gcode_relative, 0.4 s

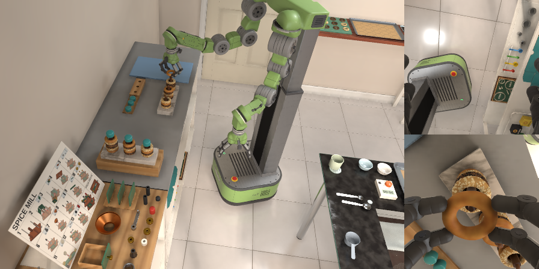R 556 -160 140, 0 0 -100, -64 77 0, 40, tips 19 -30 131, 18 26 130, -18 24 130, -18 -28 131. L 350 457 62, 0 0 -100, 97 -23 0, 126, tips 18 74 147, 18 -74 147, -18 -74 147, -18 74 147. Base. Camera 878 1526 1311, -22 -68 -70, -97 25 7

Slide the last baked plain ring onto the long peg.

T1 G91 G1 X0.6 Y1.3 Z-11.1 A0.0 B0.0 C0.0 S24.7
